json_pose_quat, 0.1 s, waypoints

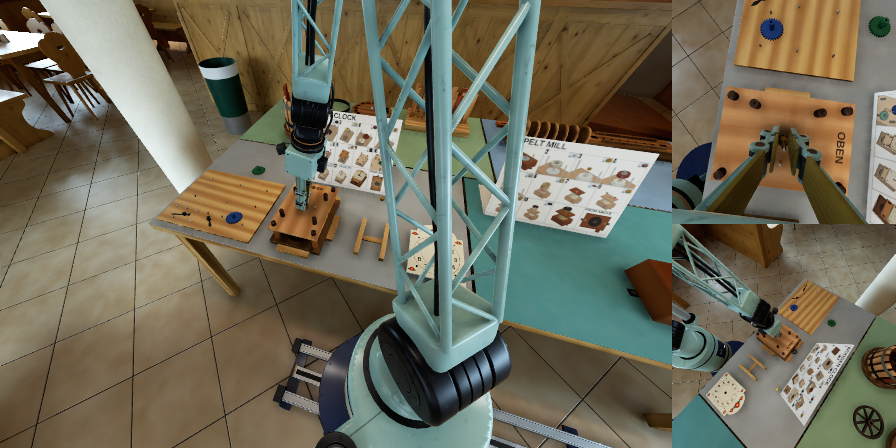R 600 -8 104, 13 12 -98, 69 -73 0, 16. Base. Head -30 50. Camera 46 172 671, 55 -32 -77, -50 -87 0
{"arm": {"position": [0.600, -0.008, 0.104], "rotation": [0.033, -0.925, -0.369, -0.086], "gripper": 0.016}, "base": [0.000, 0.000, 0.000], "head": [-0.520, 0.881]}

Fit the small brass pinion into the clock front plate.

{"arm": {"position": [0.600, -0.008, 0.102], "rotation": [0.032, -0.924, -0.372, -0.078], "gripper": 0.027}, "head": [-0.524, 0.881]}
